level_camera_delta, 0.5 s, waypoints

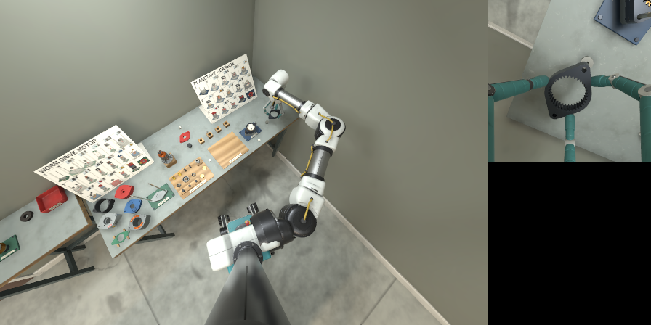R 200 913 707, 8 99 7, -61 -1 80, 65, tips 0 -40 199, 33 20 199, -33 20 199. Base. Camera 1012, 0 93 36, 100 0 0

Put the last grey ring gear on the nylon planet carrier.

R341472415499497501485t500518497i482486495m519485495 B500500500
